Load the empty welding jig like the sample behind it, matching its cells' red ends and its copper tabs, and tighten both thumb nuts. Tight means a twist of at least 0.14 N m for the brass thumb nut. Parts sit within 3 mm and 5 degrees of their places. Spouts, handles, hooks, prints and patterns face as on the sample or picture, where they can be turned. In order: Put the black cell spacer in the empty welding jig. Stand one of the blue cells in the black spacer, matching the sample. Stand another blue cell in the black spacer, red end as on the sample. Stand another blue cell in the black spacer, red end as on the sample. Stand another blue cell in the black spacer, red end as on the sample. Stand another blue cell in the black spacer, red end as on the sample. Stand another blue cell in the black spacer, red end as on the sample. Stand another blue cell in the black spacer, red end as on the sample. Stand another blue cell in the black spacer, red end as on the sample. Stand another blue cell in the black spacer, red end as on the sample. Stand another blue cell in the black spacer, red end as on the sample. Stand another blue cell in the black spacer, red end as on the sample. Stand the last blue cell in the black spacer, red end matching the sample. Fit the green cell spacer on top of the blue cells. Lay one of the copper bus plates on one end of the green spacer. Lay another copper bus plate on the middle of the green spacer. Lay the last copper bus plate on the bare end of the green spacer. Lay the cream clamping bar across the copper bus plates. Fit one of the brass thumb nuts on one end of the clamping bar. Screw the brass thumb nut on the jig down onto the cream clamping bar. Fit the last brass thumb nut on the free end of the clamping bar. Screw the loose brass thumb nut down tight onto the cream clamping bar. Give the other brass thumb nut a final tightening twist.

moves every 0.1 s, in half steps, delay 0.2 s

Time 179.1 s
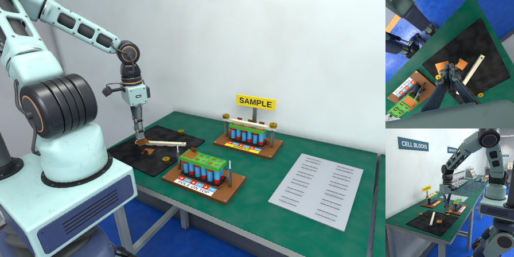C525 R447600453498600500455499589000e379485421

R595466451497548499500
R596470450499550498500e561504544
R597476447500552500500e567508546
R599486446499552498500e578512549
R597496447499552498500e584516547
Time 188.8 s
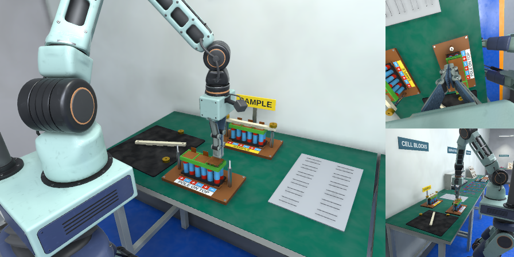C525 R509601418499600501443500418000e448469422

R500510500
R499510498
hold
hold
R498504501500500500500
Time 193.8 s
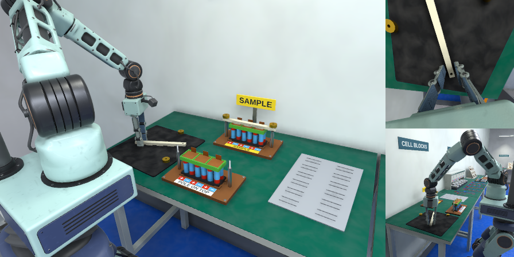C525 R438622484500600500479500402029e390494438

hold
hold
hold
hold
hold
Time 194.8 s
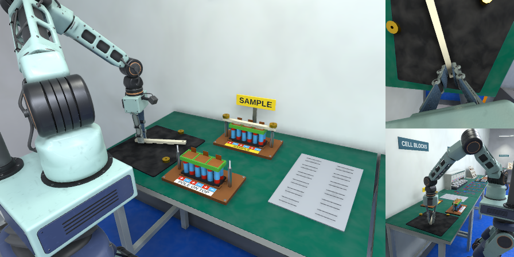C525 R438619483499600500479500402015e390493437

R553438436499514498500
R561442423500516500500
R565450418498516501500
R569456416497516499500
R570460414497516499500
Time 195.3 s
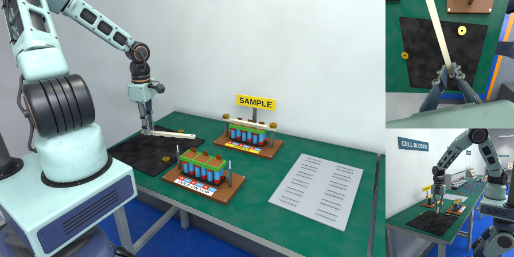C525 R451603468499600501467501406015e395480428

R569466416497516499500
R570470414497516499500
R572478413499516498500e538480489
R570486414499518498500e539488498
R557502431499516498500
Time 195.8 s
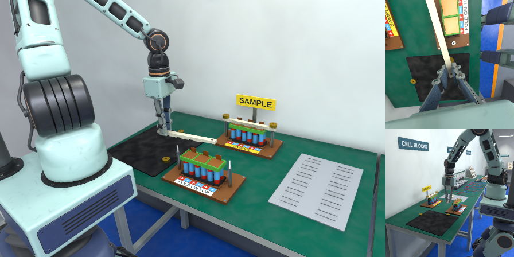C525 R470593445499600501453500412015e405469420

R541516453499512498500
R523522477
R510518493497502499500
R503510501
hold
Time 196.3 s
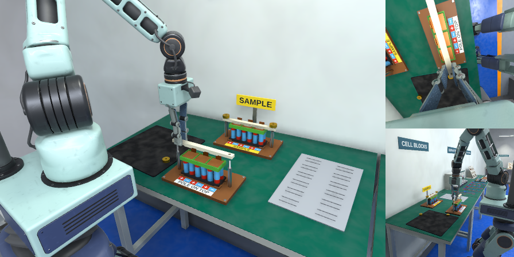C525 R482596431499600501444500417015e416467421

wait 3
R500502500
R500506500
R500510500
R500510500
R500508500
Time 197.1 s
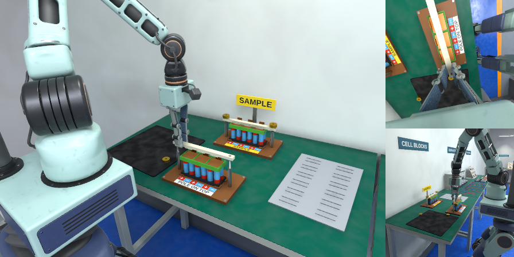C525 R482597431499600500444500417015e417468423

hold
hold
hold
R500506500
R500514500
R500518500
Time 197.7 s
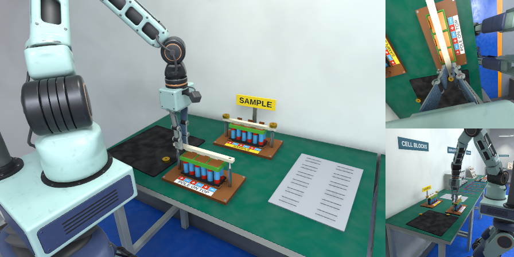C525 R482599431499600500444500417015e418469424

R500516500
R499514498501500497500
R499510498501500497510
R498504501500500500509
hold
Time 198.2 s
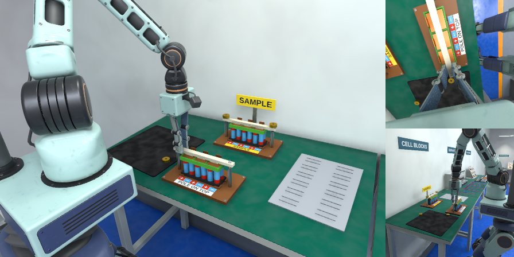C525 R482603431500600500444500417015e420471427

hold
hold
R500490500
R501478502
R499460510500494500500
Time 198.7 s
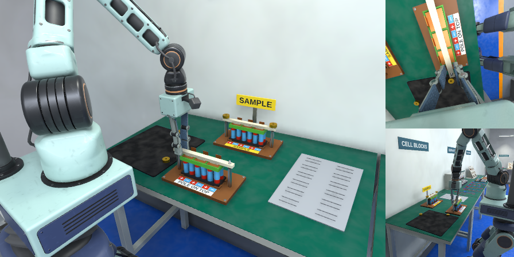C525 R481603431500600500444500417024e420471427

R499448527500488500517
R496452563500480500500e469500494
R494468598500472500500e475516517
R492496618500468500500e490532538
R492518621500468500500
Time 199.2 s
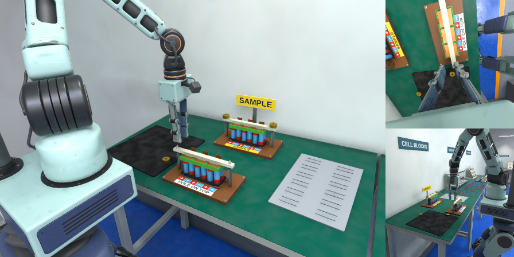C525 R481592441500600500454500411040e413469424

R494534617500472500500
R491544617501472502500
R492552614503472501500
R494556613503472501500
R494558610503472501500
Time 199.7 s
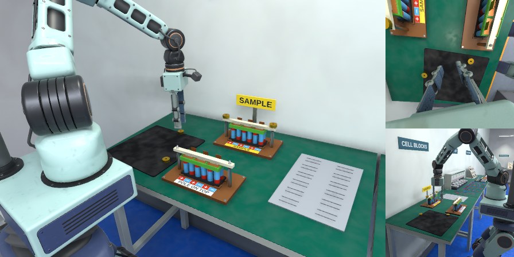C525 R479597470500600499478499403041e413480436

R494560605503472501500
R495554585504474499500
R497542560504480499500
R500530532504488499500
R501522512503494501500
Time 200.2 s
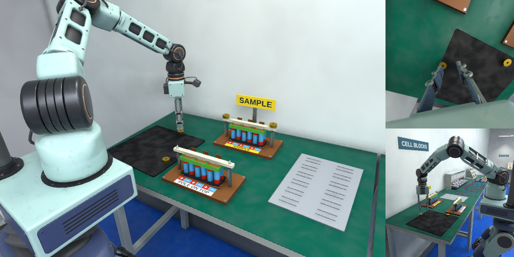C525 R477613498499600499504499400041e419499450

hold
R501502502502500499500
hold
hold
hold
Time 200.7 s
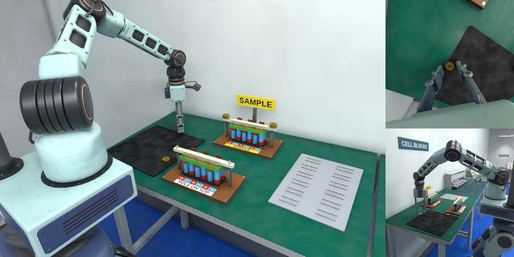C525 R477618503499600500510500400041e420503453

R500508500
R500516500
R500518500
R500514500
R500510500
R502506499
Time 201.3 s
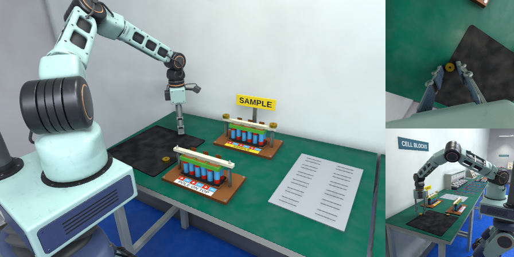C525 R477620503500600500510500400041e420504453

hold
R500500500
R500500500500500500474
hold
R500500500
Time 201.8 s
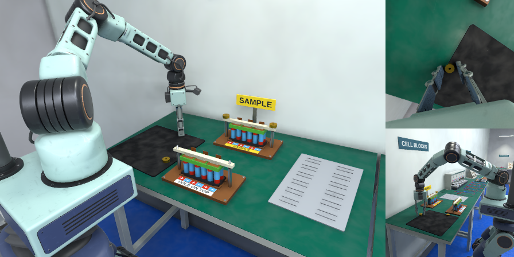C525 R477622503500600500509500400041e421505454

hold
hold
hold
hold
hold
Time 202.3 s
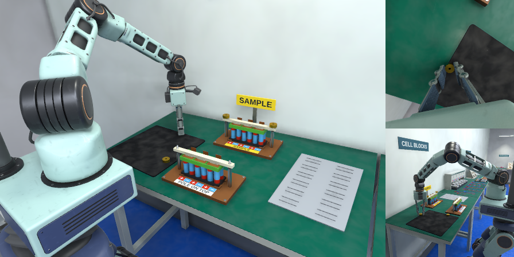C525 R477622503500600500509500400026e421505454

R500490500
R501480494
R501468480500504500500
R500460461500508500500
R499452433498510501500
R500446411498512501500
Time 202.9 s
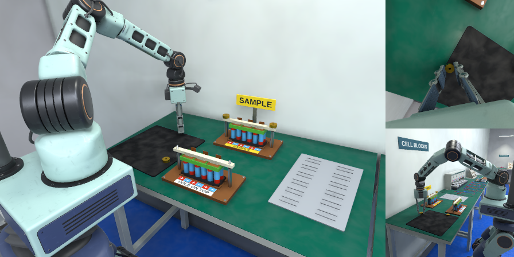C525 R477618501500600501508501400026e420502452

R501448398498512501500
R502452395497512499500
R500456396497512499500
R502456395497512499500
R504458394498512501500
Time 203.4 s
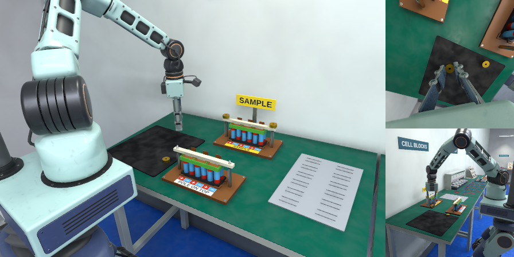C525 R477604477500600501498501400026e416484440

R502464395498514501500
R501470391497514499500
R502478395497514499500
R501496415497512502500
R502512438497510499500
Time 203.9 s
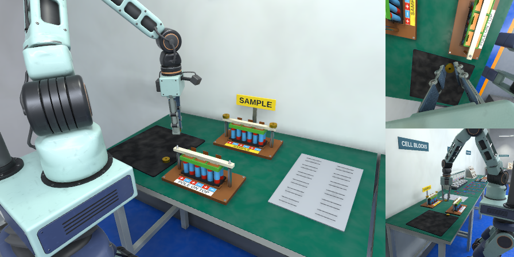C525 R478594448500600501485501401026e415468422

R502518467497506499500
R501516487
R502510499
hold
hold
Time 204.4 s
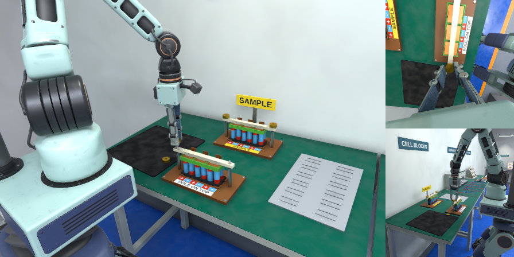C525 R478596434500600500478500402026e417464417

hold
hold
R500502500
R500504500
R502506499
R500508500
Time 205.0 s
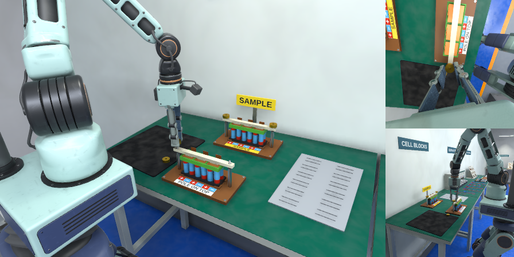C525 R478596434500600500478500402026e417465418

R500510500
R500510500
R500508500
hold
hold
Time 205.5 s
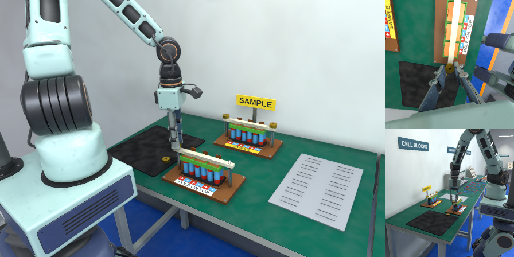C525 R478599434500600500478500402026e419466419

R500502500500542500500
R500500500500586500500e463530534
R500500500500608500500
R500500500500616500500
R500500500500618500500
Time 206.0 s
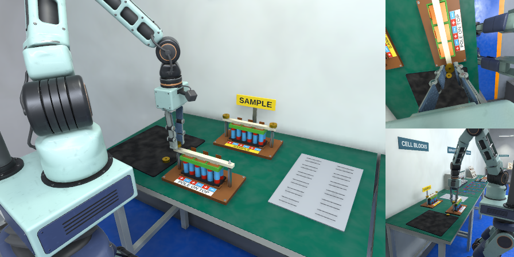C525 R478599434499600500441500420026e415468423

R500500500499618498500e460550541
R500500500500618500500
R500500500500618500500e466554539
R500500500498616501500
R500500500498616501500
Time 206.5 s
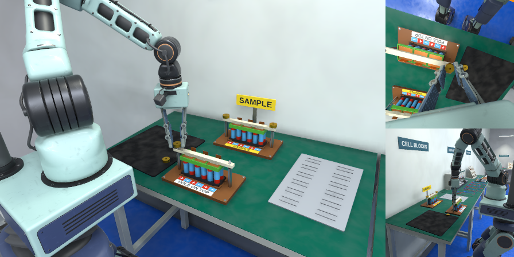C525 R478599434500600501402500519026e405480433

R500500500500620500500e477552530
R500500500500616500500
R500500500500618500500e485548524
R502500499500618500500
R502500499500616500500e489544519
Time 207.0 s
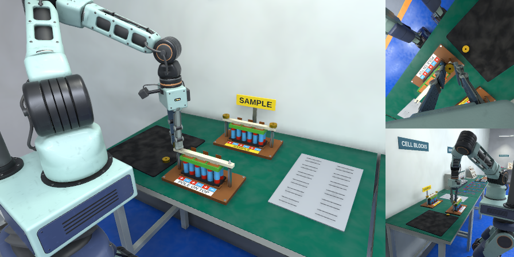C525 R478599434500600500473500596026e398494442

R502500499500618500500
R500500500500620500500e489544517
R502500499500620500500e497514507
R502500499500616500500
R502500499500618500500e500496500
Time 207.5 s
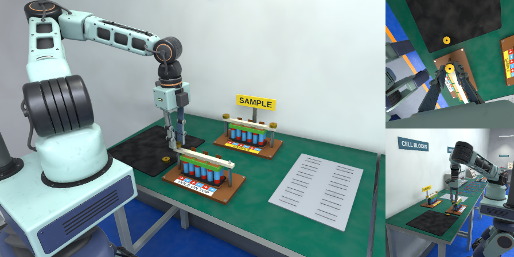C525 R478599434500600500581500558026e394506447

R502500499499618498500e501496497
R502500499500620500500e498502501
R502500499500616500500e500500500
R502500499499616498500
R502500499500618500500e502496499
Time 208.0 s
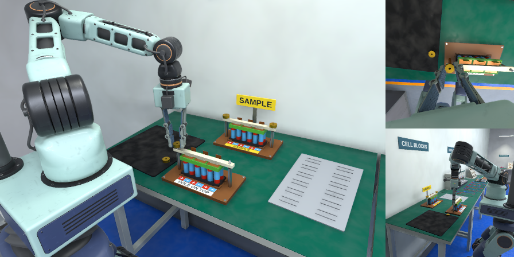C525 R478599434500600500588500452026e394506447

R502500499500610500500
R502500499500568500500
R502500499500524500500
hold
hold
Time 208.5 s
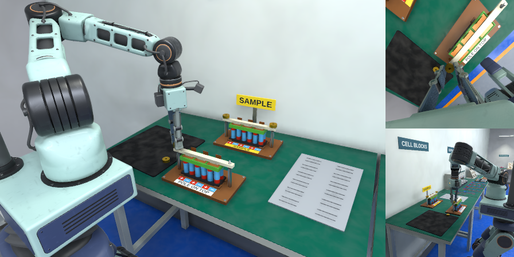C525 R478599434500600500532500405026e394507448

R500500500500458500510
R500500500500416500509
R500500500500394500500
R500500500500384500500
R500500500500382500500e511460481
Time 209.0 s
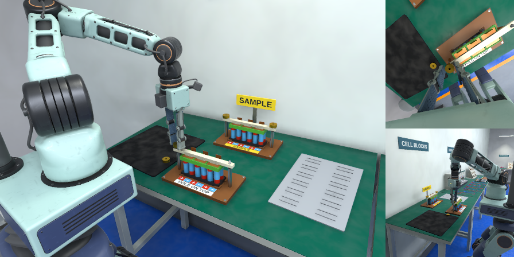C525 R478599434500600500566500425035e395503446

R500500500500382500500
R500500500500384500500
R500500500500382500500
R500500500500382500500e518458476
R498500501500380500500
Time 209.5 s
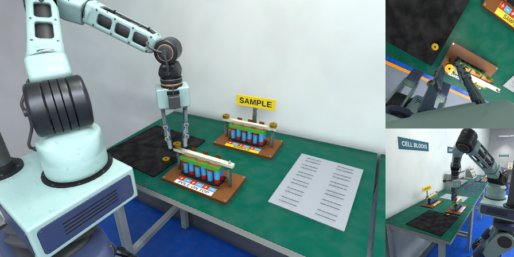C525 R478599434499600500593501536035e401488439

R500500500500380500500
R500500500500384500500
R500500500500384500500
R500498500500382500500
R500498500500382500500
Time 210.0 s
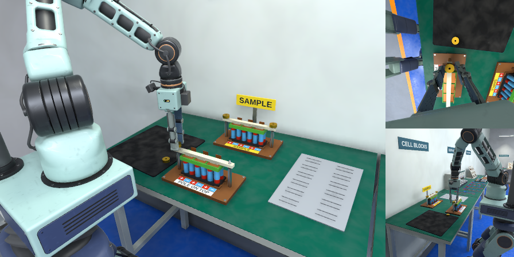C525 R478599434499600500518500598035e407478432

R500500500500382500500
R500500500500382500500
R500500500500382500500
R500500500500382500500
R500500500500384500500
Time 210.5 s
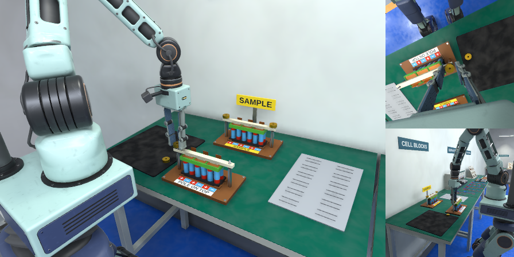C525 R478599434500600500413500550035e420465419

R500500500500384500500
R500500500500382500500
R500500500500384500500e522488478
R500500500500384500500e508494490
R500500500500382500500e501498497
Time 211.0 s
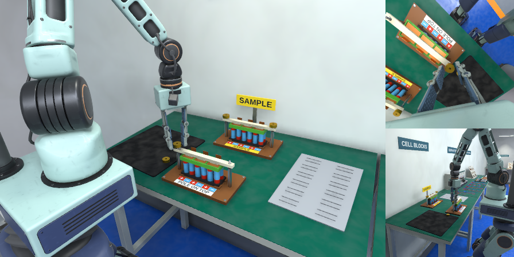C525 R478599434500600500412500453035e427461412

R500500500500396500478
R500500500500474500500
R500500500500558500500
R498500501500600500500
R498500501500616500500
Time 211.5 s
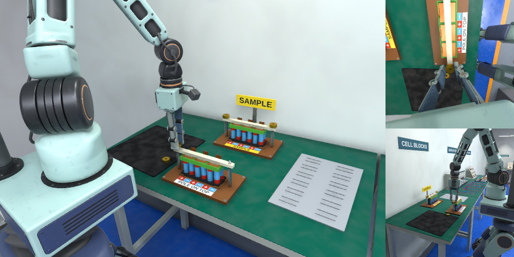C525 R478599434500600500457500410026e429460410

R499500503500618500500
R499500503500618500500
R499500503500616500500
R499500503500616500500
R501500502500618500500
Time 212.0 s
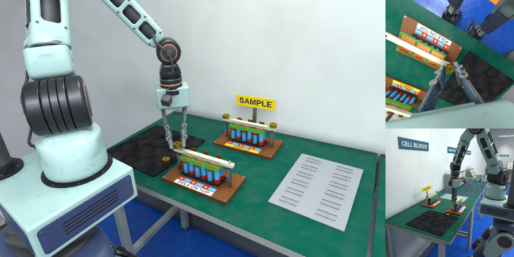C525 R478599434500600500400500495025e419465419

R501500502500620500500
R501500502500618500500
R501500502500618500500
R501500502500616500500
R503500501500616500500
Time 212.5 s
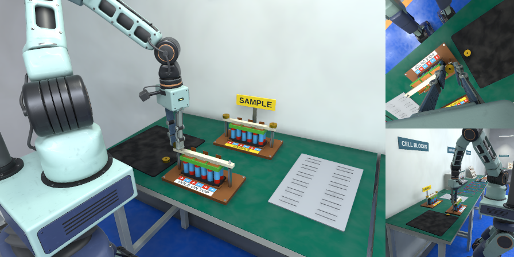C525 R478599434499600500453500588025e408476430

R503500501500618500500
R503500501499618498500e472554533
R503500501499616498500
R502500499500620500500
R502500499500616500500e482550524
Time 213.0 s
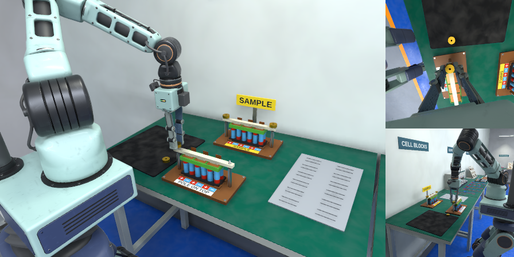C525 R478599434500600500558500581025e400489439

R502500499499616498500
R502500499499618498500
R501500497500618500500e489544519
R501500497500618500500
R501500497498618501500e499512506
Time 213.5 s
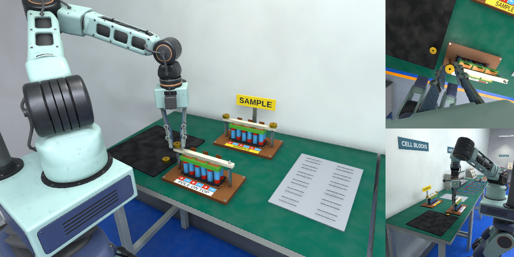C525 R478599434500600500599500484025e395501445

R499500498498618501500
R499500498500612500500
R499500498500568500500
hold
hold
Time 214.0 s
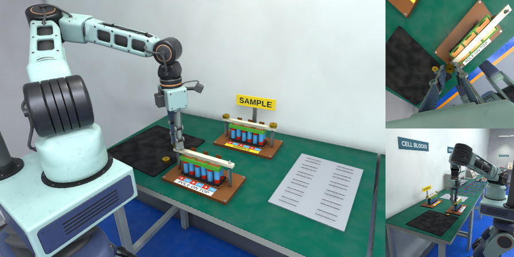C525 R478599434500600500535500406025e394508448

hold
R500500500500458500510
R500500500500416500500
R500500500500394500500e508462487
R500498500500386500500
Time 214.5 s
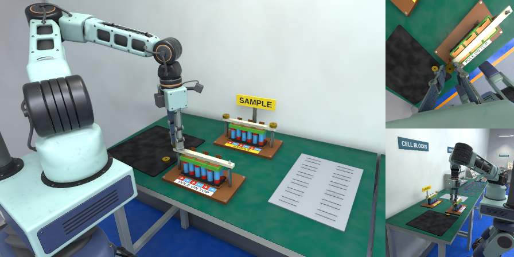C525 R478599434500600500551500414032e394508448

R500500500500382500500
R500500500500382500500e511460481
R500500500499380498500
R500498500500380500500
R500498500500384500500e520456477
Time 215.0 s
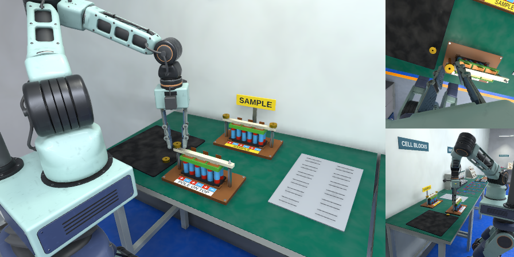C525 R478599434500600500600500505035e397496443

R501500502500384500500
R498500501500382500500
R500500500500382500500
R501500497500382500500
R500500500500380500500
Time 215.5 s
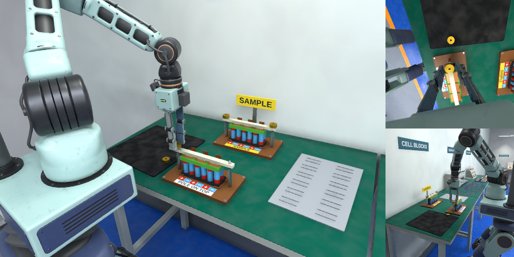C525 R478599434500600500540500592035e403483436

R500500500500382500500
R500500500500384500500
R500500500500384500500
R500498500500382500500
R500498500500384500500
